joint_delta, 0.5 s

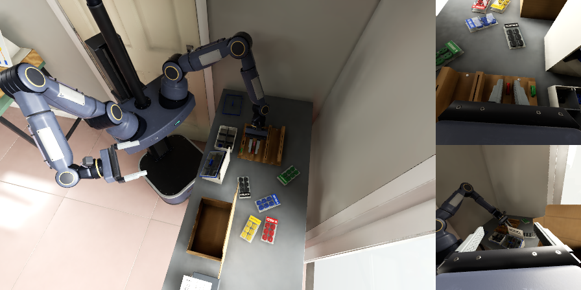R joints 38 4 3 117 62 83 56, 385 -220 393, 39 91 -16, 90 -41 -12, 110. L joints 29 53 4 90 43 32 55, 552 248 44, 36 -57 -74, -85 -53 -1, 24. Torso joints 575. Base. Camera 869 -263 1131, -38 32 -87, 70 71 -4

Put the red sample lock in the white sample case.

L495487496507501508513484 B500500500
